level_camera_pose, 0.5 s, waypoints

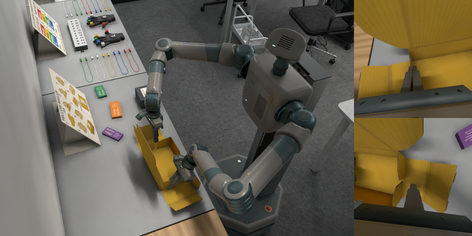R -58 1392 1067, 7 98 -18, -43 19 88, 0. L 16 1408 791, -50 84 -22, -41 0 91, 3. Base. Camera 1427, 3 75 66, 100 -4 0
R485848517507598482457519588000 L504852448450584478459500591003 B500500500

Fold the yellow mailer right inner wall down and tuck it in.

R470838540509598481457521588000 L504855448451585479460500592004
